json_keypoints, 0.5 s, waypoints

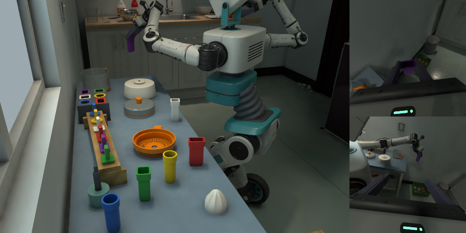R 217 -306 338, 64 64 -42, 74 -67 11, 128. L 709 22 215, 75 6 -66, 8 -100 0, 49. Base. Camera -579 1343 546, 53 -73 -43, -81 -59 0
{"right": {"points": [140.4, -383.2, 389.0, 162.6, -257.0, 330.1, 271.9, -355.6, 346.2]}, "left": {"points": [618.7, 14.3, 293.9, 711.9, -12.5, 215.2, 706.1, 56.5, 215.3]}, "base": [0.0, 0.0, 0.000]}

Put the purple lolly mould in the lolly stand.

{"right": {"points": [140.1, -383.0, 389.1, 162.5, -256.9, 330.2, 271.6, -355.6, 346.4]}, "left": {"points": [618.6, 14.2, 294.3, 711.4, -7.6, 215.5, 706.3, 51.6, 215.6]}, "base": [0.1, 0.0, 0.306]}
